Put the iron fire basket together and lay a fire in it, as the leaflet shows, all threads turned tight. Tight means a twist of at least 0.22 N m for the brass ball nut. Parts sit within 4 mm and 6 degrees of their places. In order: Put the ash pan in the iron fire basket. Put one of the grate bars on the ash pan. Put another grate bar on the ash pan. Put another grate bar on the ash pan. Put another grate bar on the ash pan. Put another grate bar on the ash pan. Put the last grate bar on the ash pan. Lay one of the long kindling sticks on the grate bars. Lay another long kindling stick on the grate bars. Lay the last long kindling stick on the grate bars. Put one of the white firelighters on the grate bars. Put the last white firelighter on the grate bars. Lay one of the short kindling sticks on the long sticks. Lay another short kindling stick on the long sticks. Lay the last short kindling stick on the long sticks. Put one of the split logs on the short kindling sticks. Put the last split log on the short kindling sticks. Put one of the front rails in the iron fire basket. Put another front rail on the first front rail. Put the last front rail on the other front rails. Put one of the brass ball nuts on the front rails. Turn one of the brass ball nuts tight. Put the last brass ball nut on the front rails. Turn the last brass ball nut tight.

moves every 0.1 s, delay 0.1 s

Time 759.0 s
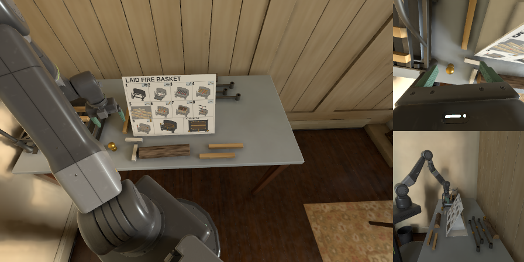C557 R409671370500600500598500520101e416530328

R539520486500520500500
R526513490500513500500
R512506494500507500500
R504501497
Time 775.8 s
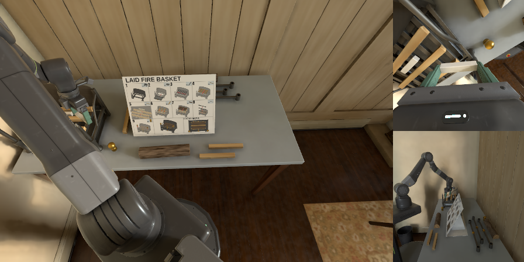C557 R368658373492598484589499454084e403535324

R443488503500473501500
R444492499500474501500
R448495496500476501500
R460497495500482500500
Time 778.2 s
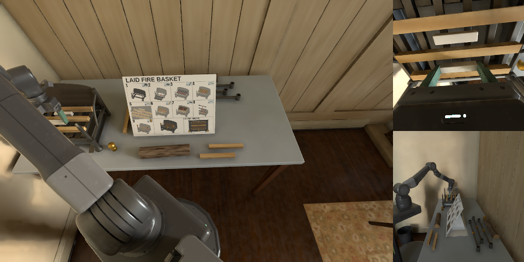C557 R336674374500598482600501502084e382560327

R501506499
hold
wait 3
R500499500
hold
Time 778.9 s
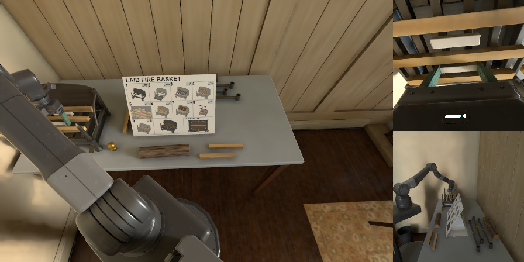C557 R336676375500598482600501502084e381561327

R501499499
hold
R501499499500500500512
hold
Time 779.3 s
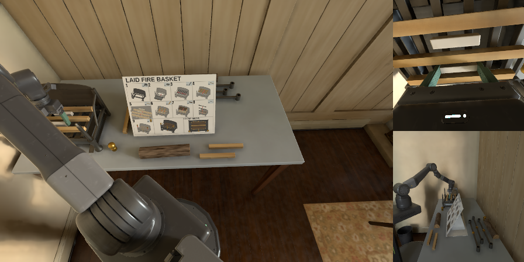C557 R336676375500598482600501502084e382561327

hold
hold
hold
hold
R501487499
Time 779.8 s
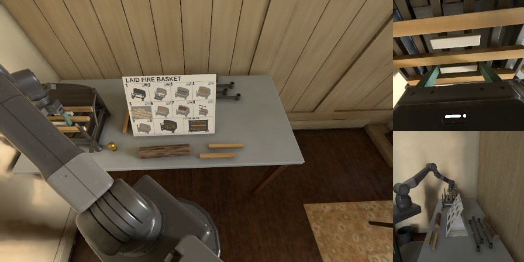C557 R336676375500598482600501502096e382561327

R504475498500501500500
R523473495501505500500
R544481492502510500500
R559491490502514500500
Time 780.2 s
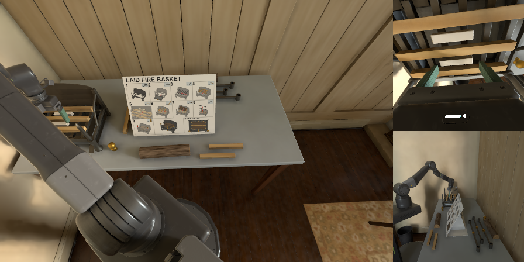C557 R343667373499598483600501497096e389549324

R564500489501515499500
R566504489501515499500
R566504488502516499460
R567503488502516499460
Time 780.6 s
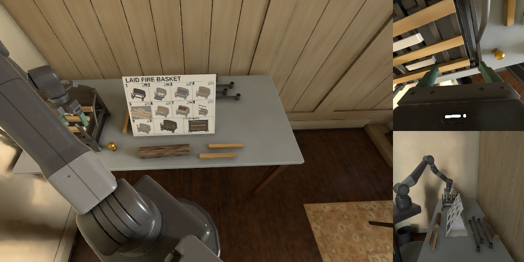C557 R370667369496599486597501475096e402537324

R567503488502515499460
R567503489502515499500
R566503489501516499460
R566503489501516498474
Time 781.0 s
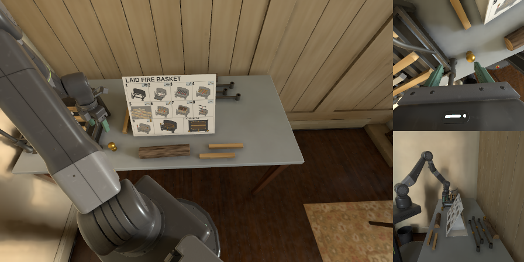C557 R398669364493599490588501453056e416529326

R567504488502516498500
R567504488502515498500
R567504488501515498500
R567504489501516498500
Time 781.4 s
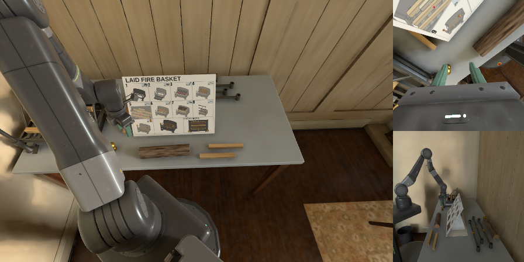C557 R427671360493600493574501433037e431526329

R567504489501516498500
R567505488501515498500
R567505488501515498500
R567505489501516498500
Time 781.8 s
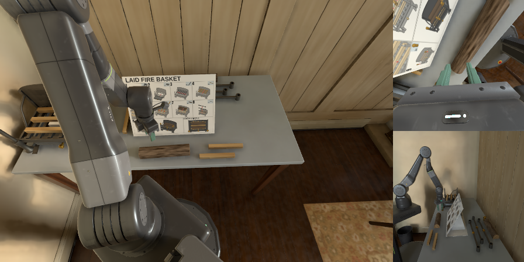C557 R456673355494600496557500418037e449526333

R567505489501516498500
R567506488501516497500
R567505489501515497500
R567505489500515497500
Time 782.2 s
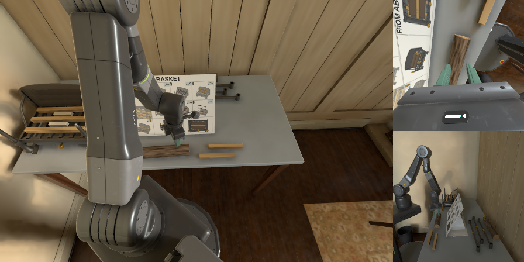C557 R484675350495600499535501406037e470527334

R567505489500516497500
R566506490500515497500
R562505491500514498500
R548504492500511498500
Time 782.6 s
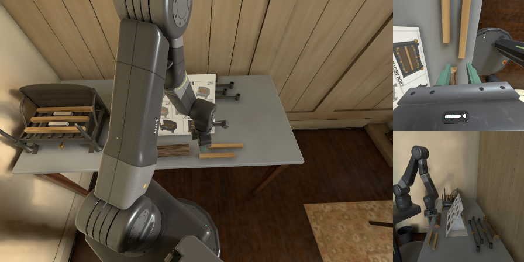C557 R512677345498600500514500401037e490531331

R533502495500508498500
R516500498
R505500500500501499500
hold
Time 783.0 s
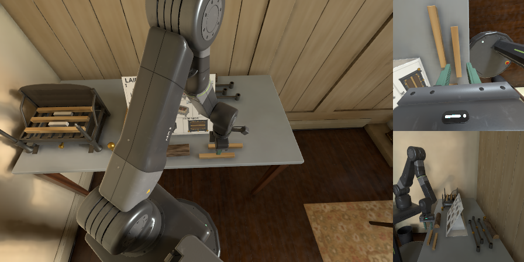C557 R524678343499600500504500400037e496533329

hold
hold
hold
R498500500
hold
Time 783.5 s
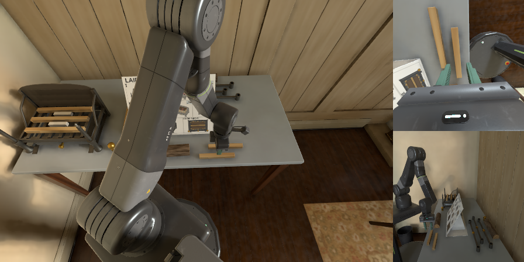C557 R524678344500600500504500400037e496533329

R498499500
hold
hold
hold
R501515501
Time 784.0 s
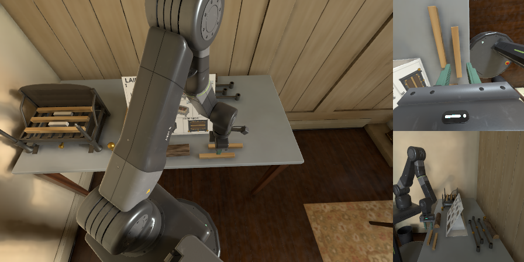C557 R524678344500600500504500400037e496533329

R502530502
R502536502
R501534501
R500530500
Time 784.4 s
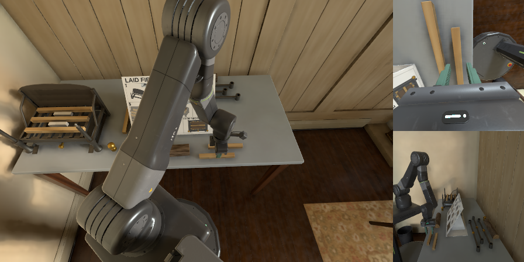C557 R525692345500600500504500400037e501544338

R500523499
R500512499
R499504499
hold
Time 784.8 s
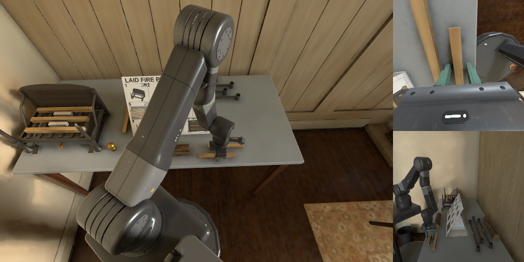C557 R525699344500600500504500400037e504550341

R499499500500500500476
hold
hold
hold
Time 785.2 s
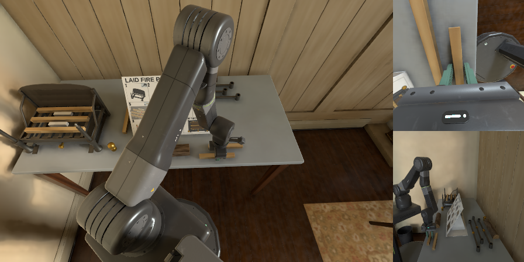C557 R525699345500600500503500400019e504550341

hold
hold
R499499500500500500492
hold
hold
R500500499
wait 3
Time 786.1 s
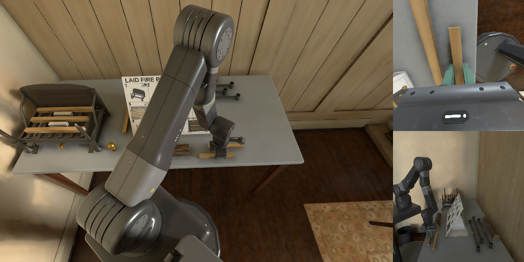C557 R525699345500600500503500400019e504550341

R499486500
R496472500500499499500
R481465502500496499500
R463466505500492500500
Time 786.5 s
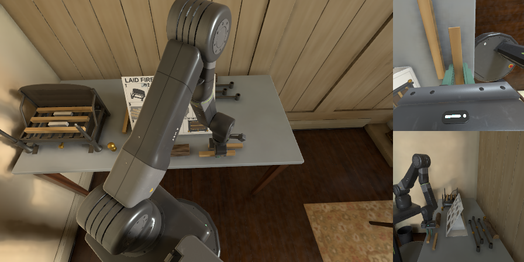C557 R522689345500600500506500400019e498541337

R449470508500489500500
R442475509500488500500
R439478510500488501500
R438479510500488501500
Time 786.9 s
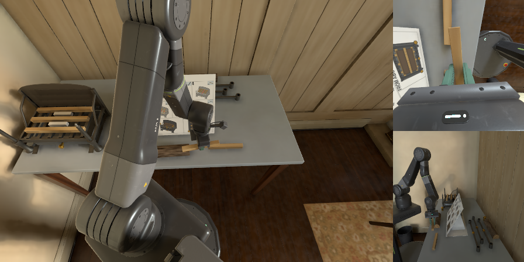C557 R499678349501600500523500403019e477530335

R439479509500487501500
R439478509500487501500
R439478510500487501500
R439478509500487500500
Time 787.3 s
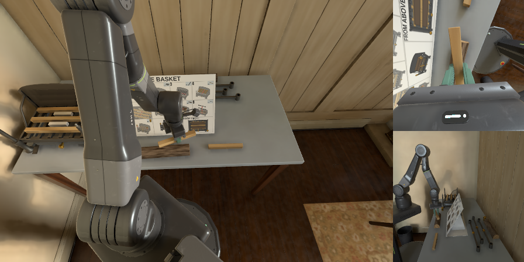C557 R473669353500600500541500409019e456522329

R439479509500487500500
R439479510500487501500
R439478510500487501500
R439478510500488501500
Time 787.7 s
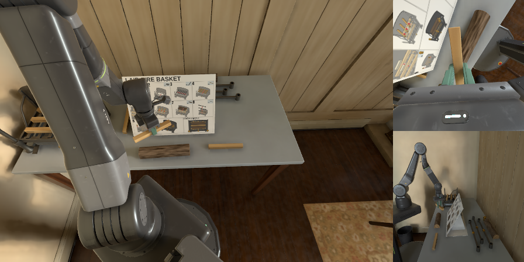C557 R447660357501600500558499418019e440517319

R438478510500488501500
R438478510500487501500
R439478510500487501500
R439478511500487501500
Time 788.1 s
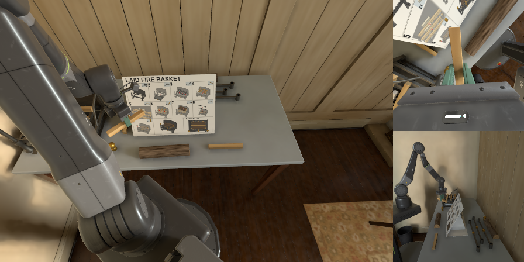C557 R421650361501600500572500431019e430515311

R439478511500487501500
R439479510500487500500
R439480509500487500500
R439481509500487501500
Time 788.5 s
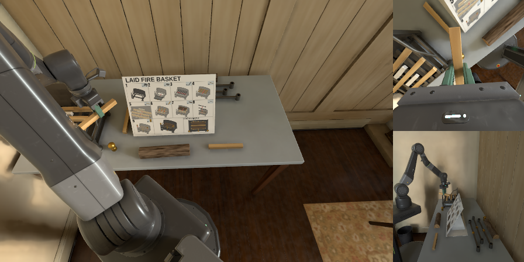C557 R395641366501600500584499446019e421516308

R438485510500487501500
R437490510500487501500
R437497510500487500500
R438502510500487500500
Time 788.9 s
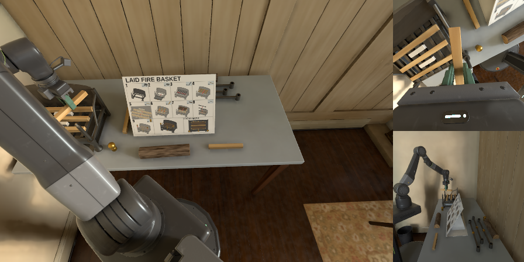C557 R368637371501600500593499463019e409523309

R438509509500486501500
R439514509500487501500
R440519509500487501500
R441522509500487501500
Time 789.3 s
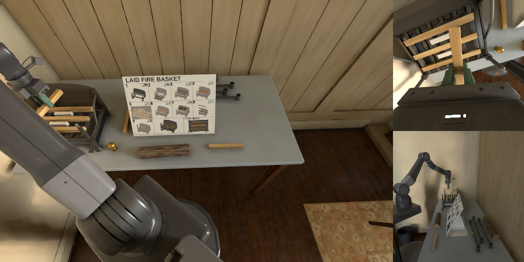C557 R341643375501600499599499483019e392537314

R443524509500488501500
R447523509500489501500
R459518507500491501500
R473512504501493501500
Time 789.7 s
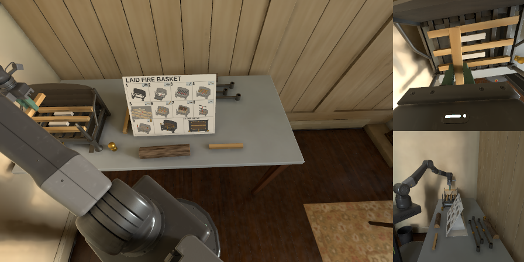C557 R319653378501600499600499499019e379556318

R487505502
hold
hold
hold
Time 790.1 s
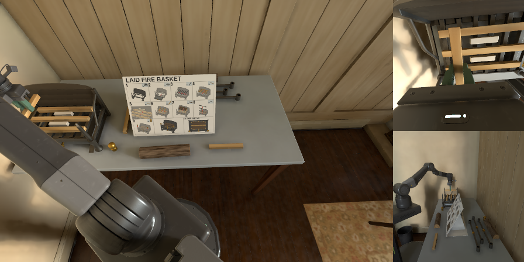C557 R315654379500600500600500502019e376560319

hold
hold
R502499500
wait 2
R502499499
hold
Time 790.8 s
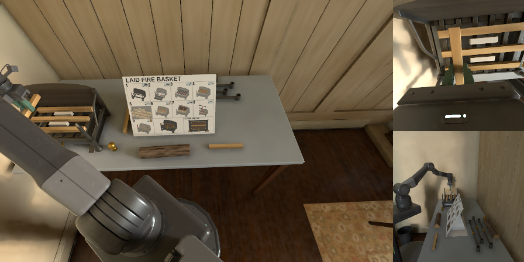C557 R316654379500600500600500502019e376560319

hold
R499512504
R498525508500500501500
R498534508
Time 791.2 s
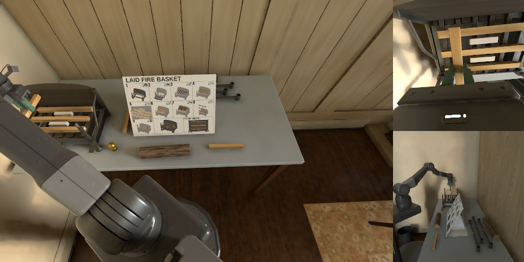C557 R315658380500600500600500502019e375564321

R499532506500500501500
R500526503500500501500
R500517501
R501508499
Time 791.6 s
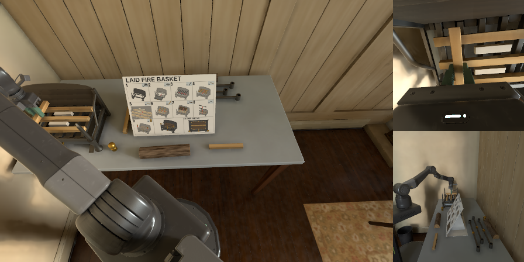C557 R315671382499600499600501502019e373571323

hold
hold
R501499500
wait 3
R501499499500500500512
hold
hold
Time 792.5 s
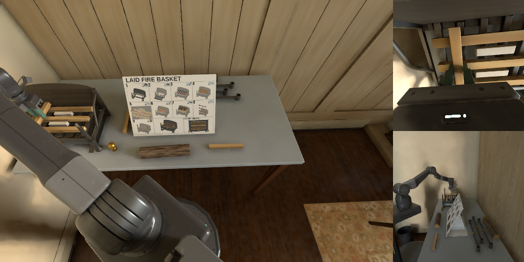C557 R315671383499600499600501502019e373571323

hold
hold
hold
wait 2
R501488499
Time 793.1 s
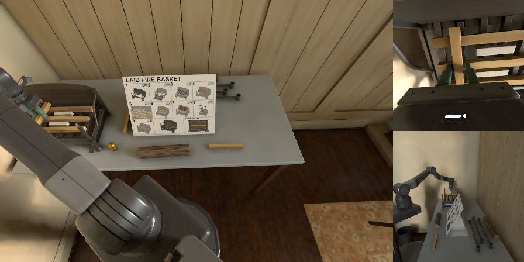C557 R315671382499600499600501502031e373571323

R504476499
R519468498498500500500
R537469497495499500500
R552475497493499500500
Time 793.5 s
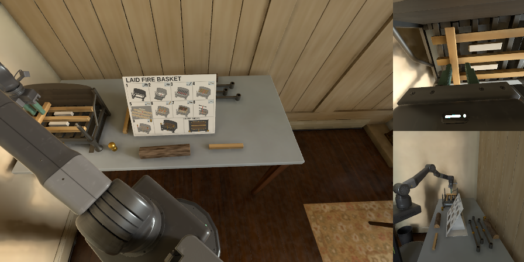C557 R322660382499600496600501503031e379560322

R560482496491500499500
R563485496490500499500
R564486497490499499505
R564487501490499499500
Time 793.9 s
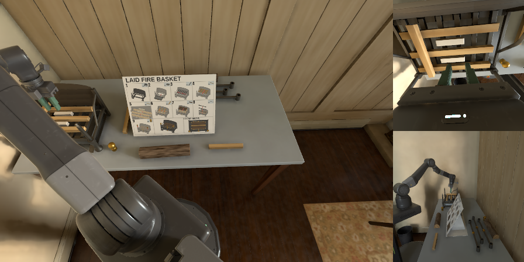C557 R348653381499599483600501503031e393545325

R564488506490499499500
R562489513490499499500
R560490519490499499500
R556492528490499499500
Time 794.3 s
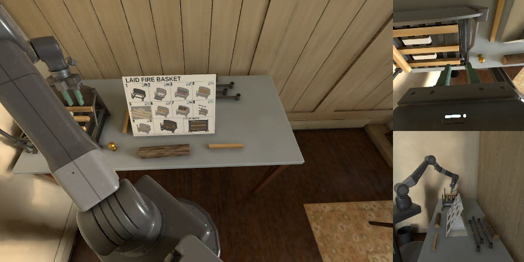C557 R375648386500595469600501504036e406541333

R552496534490499499500
R547503539491500499500
R543510540492500499500
R537524536493499499500
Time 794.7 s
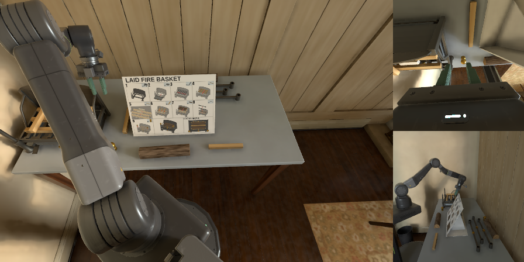C557 R395649402501590456600501505036e415553348

R530539530494499499500
R520550520496499499500
R511552510498500499500
R504542502
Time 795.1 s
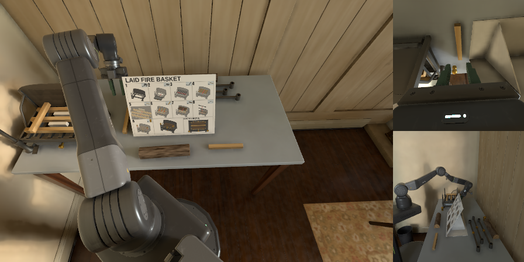C557 R404669412503586450600500506036e418575360

R502528500
R500513500
R500504499
hold
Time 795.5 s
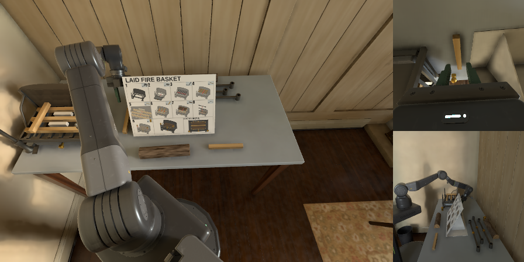C557 R405677412503587450600500506036e417580362

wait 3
R500499498
R499498498
R499498498
hold
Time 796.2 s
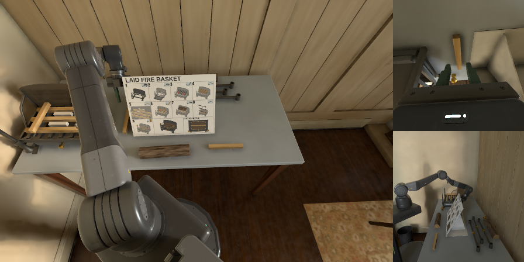C557 R405677412503587450600500506036e417580361

hold
hold
R500509499
R500520500
R501529501
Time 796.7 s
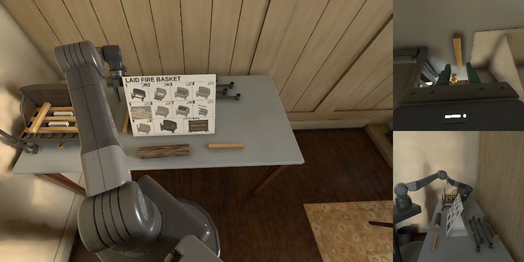C557 R404680412503587450600500506036e417583362

R501531500499500500500
R500528499
R500524499
R500519499
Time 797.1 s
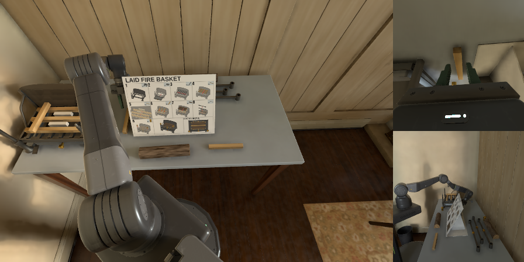C557 R405692413503586449600500506036e416594364

R500515499
R500508499
hold
hold
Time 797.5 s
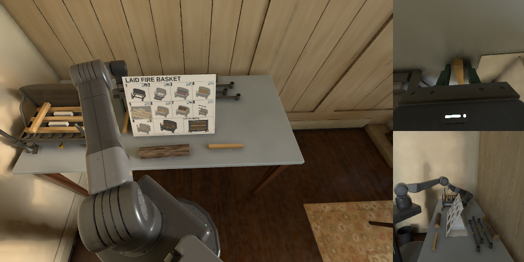C557 R405698413503586449600500506036e416597365

R501499499501500500476
hold
hold
hold
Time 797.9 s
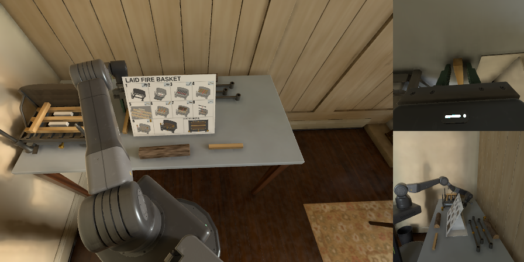C557 R405698413503586450600500506036e416597365

hold
hold
hold
R500499498500500500492
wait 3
